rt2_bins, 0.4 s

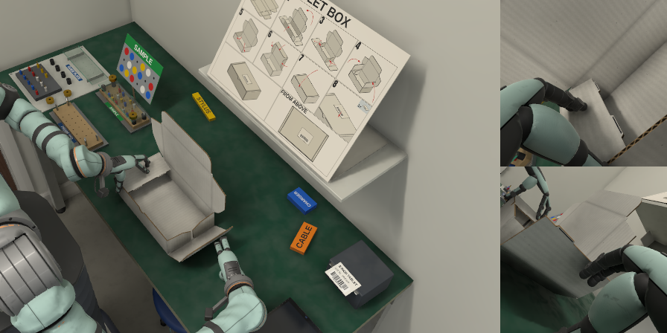R 440 -242 64, 25 54 -80, 34 73 60, 66, tips 13 0 105, 18 78 106, 4 79 105. L 402 103 63, 21 2 -98, -98 -6 -21, 81, tips 11 10 103, 18 -82 106, 4 -93 103. Base. Camera 11 -763 1216, 45 47 -76, 77 -63 6

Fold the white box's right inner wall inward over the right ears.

0 127 153 128 129 127 128 90 128 132 128 128 124 128 128 123 128 128 128 128 128 128 128 38 128 128 128 128 128 128 128 128 128 128 128 128
